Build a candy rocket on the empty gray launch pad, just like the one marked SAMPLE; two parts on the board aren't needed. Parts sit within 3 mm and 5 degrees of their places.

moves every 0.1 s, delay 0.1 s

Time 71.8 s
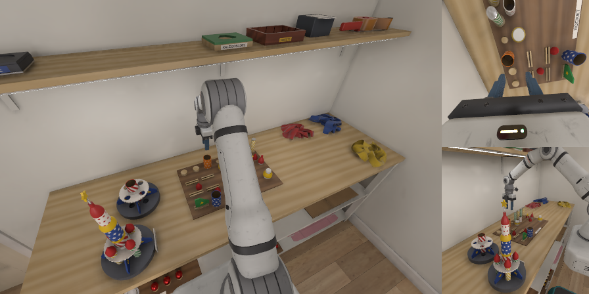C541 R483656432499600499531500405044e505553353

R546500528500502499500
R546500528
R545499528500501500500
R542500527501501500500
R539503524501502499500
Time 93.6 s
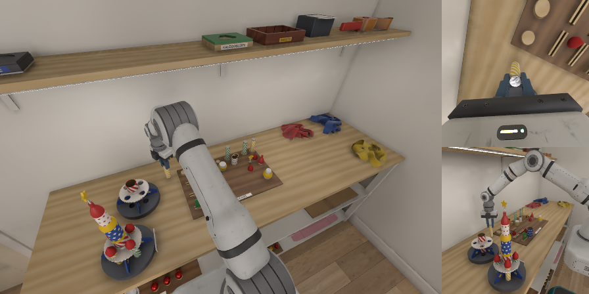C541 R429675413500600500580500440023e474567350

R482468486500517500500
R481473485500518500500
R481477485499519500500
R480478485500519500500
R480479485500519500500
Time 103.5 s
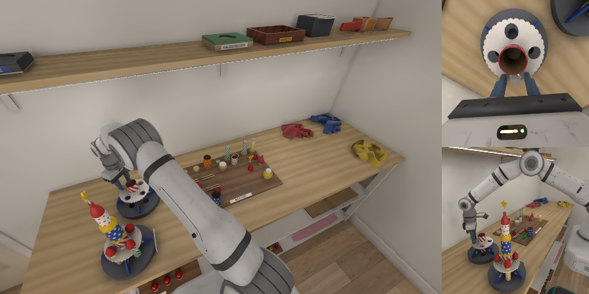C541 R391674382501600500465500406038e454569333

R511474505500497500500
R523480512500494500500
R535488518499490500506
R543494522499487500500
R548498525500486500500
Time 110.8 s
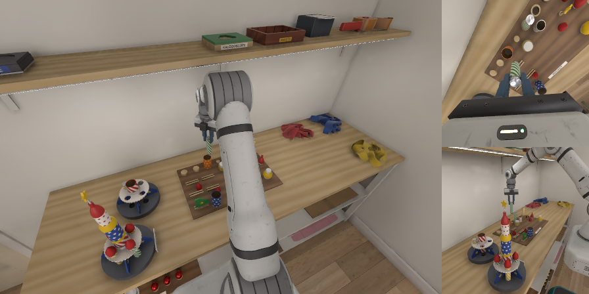C541 R482645426500600500592500461023e506546347

R455496470
R454497470
R454497470500499500500
R455496471
R455497470
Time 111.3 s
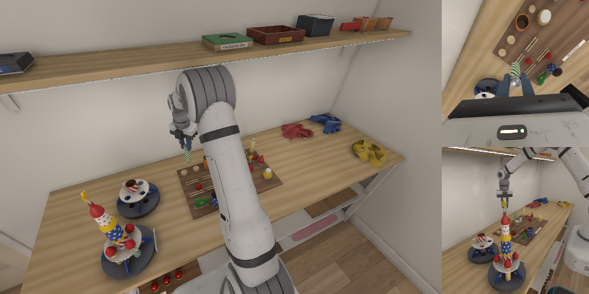C541 R458643410500600500593500462023e496541337

R455497470
R455497470500499500500
R455497470
R455497470
R455497471499499501500
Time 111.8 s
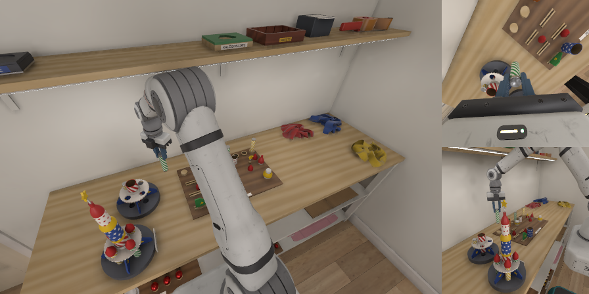C541 R434642393500600501593500463023e486539329

R455497471
R455497470
R455498470500499500500
R457498471
R462499475
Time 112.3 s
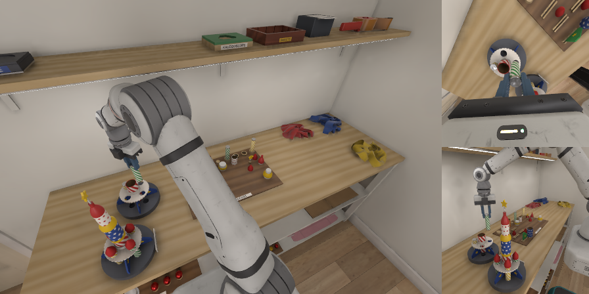C541 R410641377500600500593500464023e475541323

R469499480
R478500485
R485503490
R492512495
R496523498
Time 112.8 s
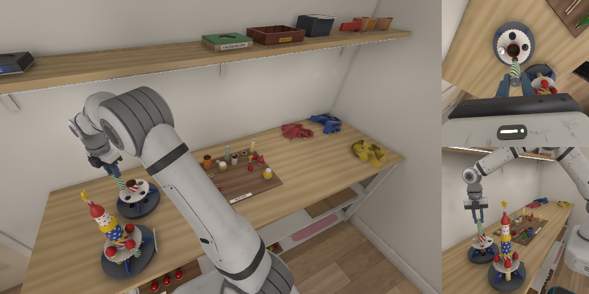C541 R397641368500600500593500464023e468545319

R499530499
R500529500
R501521500
R501513500
R500506500
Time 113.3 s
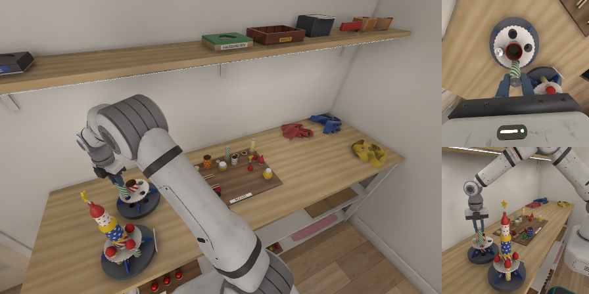C541 R397655367500600500593500464023e464549321

hold
hold
R500499499500499500500
hold
hold
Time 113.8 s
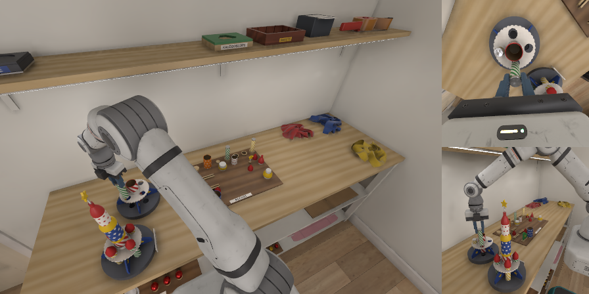C541 R397656367500600500594500465023e463550322

hold
R501502500
R502505500
R502507500
R501508500
R500513500
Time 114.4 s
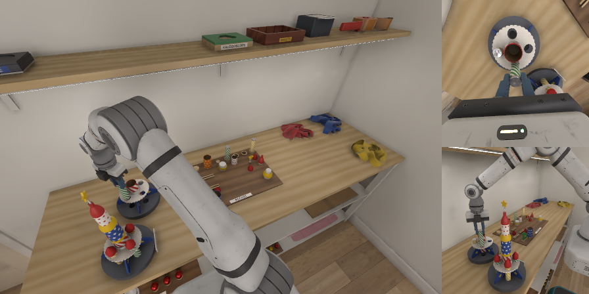C541 R397658367500600500594500465023e463551322

R500518500
R500522500
R500523500
R500523500
R500521500
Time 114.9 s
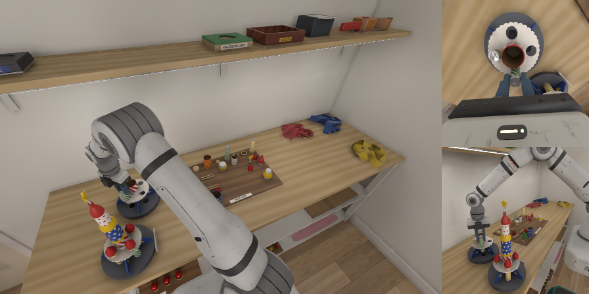C541 R397669367500600500594500465023e460555324

R500516500
R500511500
R500509500
R500509500
R500506500
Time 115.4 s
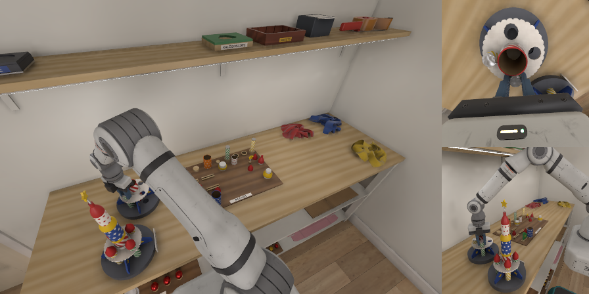C541 R397677367500600500594500465023e457559326

hold
hold
R500500500500500500515
hold
hold
hold
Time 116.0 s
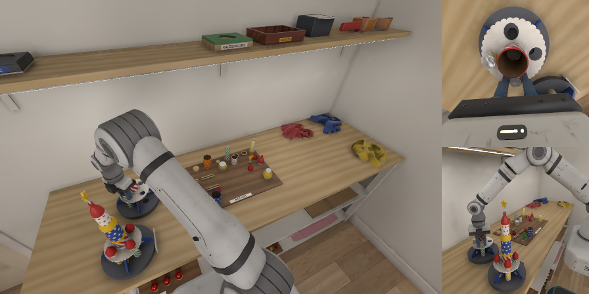C541 R397678368500600500594500465032e457560327

hold
hold
R500495499
R500487499
R501477500
R502470501
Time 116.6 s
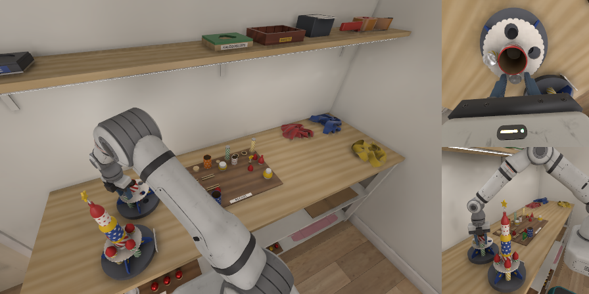C541 R397674367500600500594500465038e457559326

R507469505
R515473510501500500500
R525482516501499500506
R536490522501498500500
R542496527501497499500
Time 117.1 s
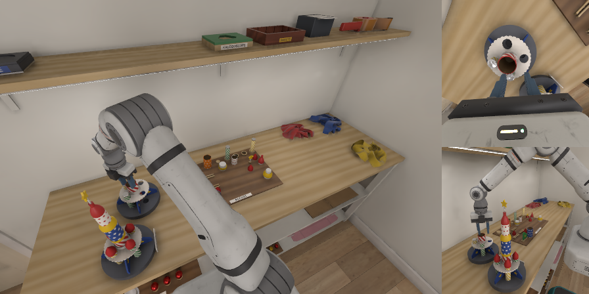C541 R405661373500600501594501466042e465550325

R545499529501498499500
R546500529502498499500
R547500529502498499500
R547500529501497499500
R546500530501497499500
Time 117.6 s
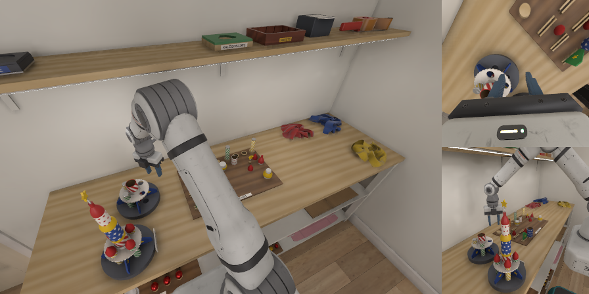C541 R429661389501600504595501470044e477546331

R546500530502498499500
R546500529502498499500
R546500529502498499500
R546499529502498500500
R546499529502498500500
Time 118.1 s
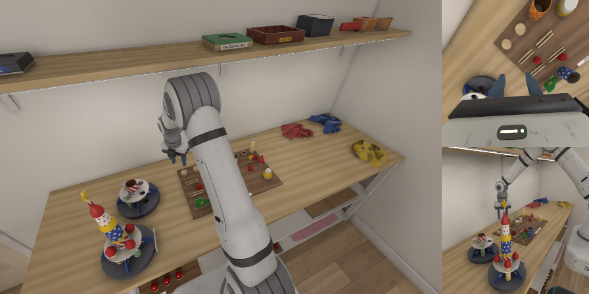C541 R454661405501600506597500475044e488545338

R546499529501497499500
R546500530501497499500
R546501529502498499500
R546500529502498499500
R546499529502498499500
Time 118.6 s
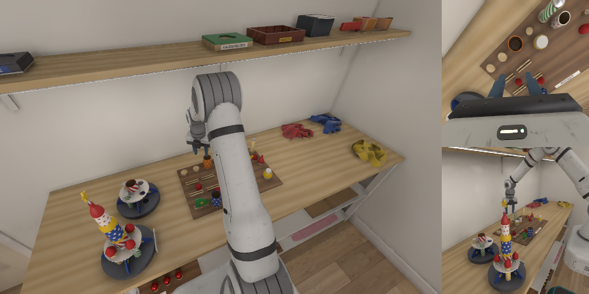C541 R478661422501600509598500479044e500546345

R546500530502498500500
R546500529502498500500
R546500529502498499500
R546500529502497499500
R546500529
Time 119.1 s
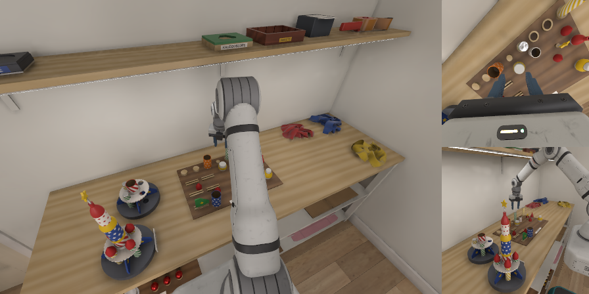C541 R502661438502599512599500483044e512551353

R546500529501498499500
R546499530502498499500
R545499530502497500500
R546500529502497500500
R546500529502498499500
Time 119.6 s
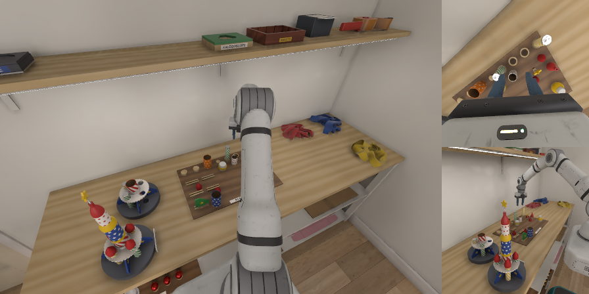C541 R527660455501599514599501488044e524561361

R543502528502498499500
R539505525
R531511519501499500500
R520517513501499500500
R510519507
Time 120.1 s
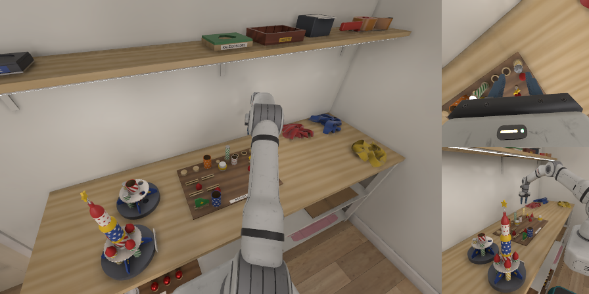C541 R546664468501599516600500491044e535577369

R504515503
R501509500
hold
R500500500
hold
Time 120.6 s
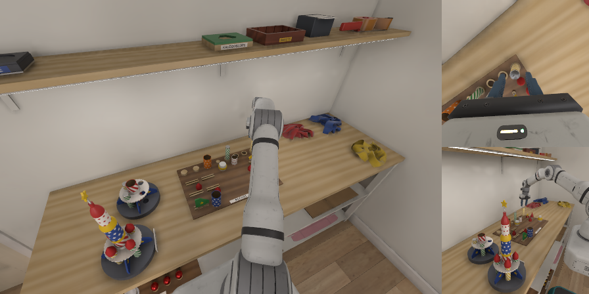C541 R548670469501599517600500492044e537583372

hold
hold
R500506501
R499513502
R499519502
R500519501
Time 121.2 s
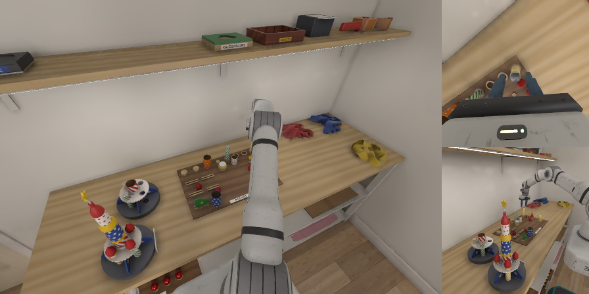C541 R548673470501599517600500492044e537585372

R500515500
R500509500501500500500
R500504500
hold
hold
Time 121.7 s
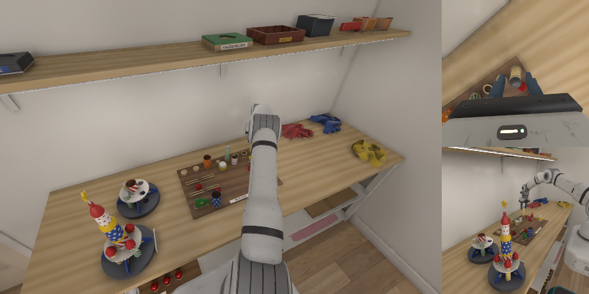C541 R548679470501598518600500492044e537588373

R500500500500500500474
hold
hold
hold
hold
hold
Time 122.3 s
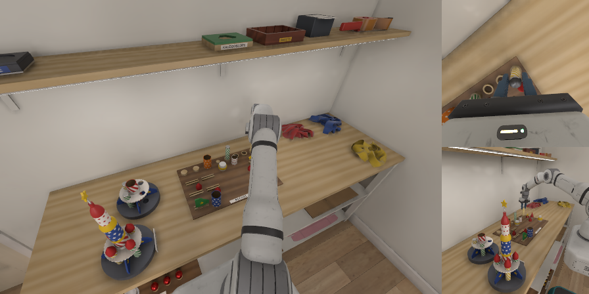C541 R548679470501598518600500492024e537588373

hold
hold
R500492499
R500483499
R498473498500499500500
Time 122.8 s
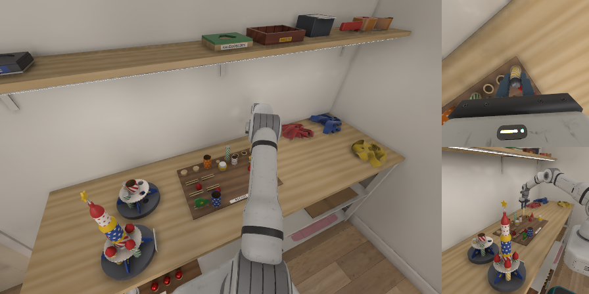C541 R548677470501598518600500492023e537587373

R494467496500498500500
R484465490500496500500
R474465483500493500500
R465468477500491500500
R461473474499490500500
